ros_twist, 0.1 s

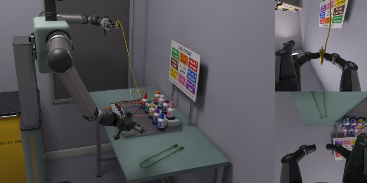R 422 -504 228, 86 20 -47, -23 97 -1, 24, tips 0 -22 129, 23 99 132, 0 20 131, -23 102 129. L 534 378 572, 52 -85 -5, 85 53 -1, 6, tips 0 14 129, 23 -77 145, 0 -10 131, -23 -77 145. Base. Camera -59 -1771 993, 31 87 -39, 95 -32 3

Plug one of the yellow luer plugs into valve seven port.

right_twist: {linear: {x: 0.000, y: 0.000, z: 0.000}, angular: {x: 0.00, y: 0.00, z: 0.00}}
right_gripper: {position: 0.024}
right_thumb: {thumb_x: 0.000, thumb_y: 0.000, thumb_z: 0.000}
right_index: {index_x: 0.000, index_y: 0.000, index_z: 0.000}
right_middle: {middle_x: 0.000, middle_y: 0.000, middle_z: 0.000}
right_ring: {ring_x: 0.000, ring_y: 0.000, ring_z: 0.000}
left_twist: {linear: {x: -0.177, y: 0.098, z: -0.092}, angular: {x: 0.01, y: 0.01, z: -0.05}}
left_gripper: {position: 0.000}
left_thumb: {thumb_x: 0.000, thumb_y: -0.010, thumb_z: -0.010}
left_index: {index_x: 0.000, index_y: 0.000, index_z: 0.000}
left_middle: {middle_x: 0.000, middle_y: 0.020, middle_z: -0.015}
left_ring: {ring_x: 0.000, ring_y: 0.000, ring_z: 0.000}
cmd_vel: {linear: {x: 0.000, y: 0.000}, angular: {z: 0.00}}
